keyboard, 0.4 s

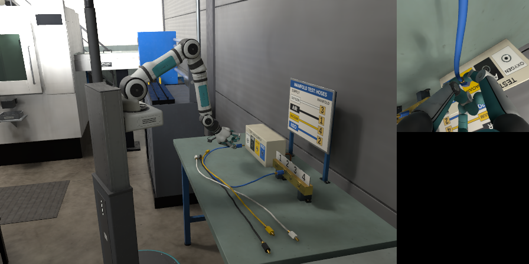R 202 679 1854, 67 72 20, 69 -70 21, 38, tips 0 28 100, 11 -1 144, 16 21 108, -16 22 108, -11 -5 145. Base. Camera 776, -1 30 95, 100 2 0

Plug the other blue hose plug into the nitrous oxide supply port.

> d2 r1 s16 e4
